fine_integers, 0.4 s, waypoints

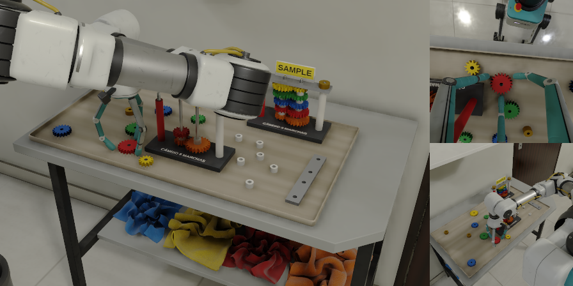R 435 -84 18, 0 0 -100, 33 95 0, 64, tips 0 -39 199, 33 19 199, -33 19 199. Base. Camera -379 -822 739, 71 43 -55, 52 -85 0
43454,-8357,1755,-5181,-30975,31,6399,0,-3864,19912,3345,1870,19875,-3329,1879,19920,0,0,0

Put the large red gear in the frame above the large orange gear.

43437,-8355,1755,-5180,-30972,28,5203,0,-3196,19915,2805,1589,19880,-2710,1563,19925,3,9,2
